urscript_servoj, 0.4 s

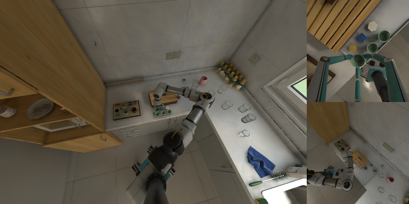R joints 66 92 -74 112 -93 81 42, 366 -440 100, 0 0 -100, -93 36 1, 40, tips 0 -26 199, 23 13 199, -24 14 199. Torso joints 364. Base. Head -46 59. Camera 48 -61 1074, 36 -37 -86, -72 -70 0
servoj([1.1483, 1.6043, -1.2847, 1.9536, -1.6233, 1.4147, 0.7285])
rq_move(196)
set_thumb([0.000, -0.026, 0.199])
set_index([0.023, 0.013, 0.199])
set_middle([-0.024, 0.014, 0.199])
set_torso([0.364])
set_base([0.000, 0.000, 0.0000])
set_head([-0.7991, 1.0263])

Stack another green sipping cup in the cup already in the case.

servoj([1.2439, 1.2803, -1.2788, 1.8614, -1.6810, 1.5476, 0.9546])
rq_move(217)
set_thumb([0.000, -0.016, 0.197])
set_index([0.009, 0.005, 0.195])
set_middle([-0.010, 0.006, 0.195])
set_base([0.000, 0.000, -0.0001])
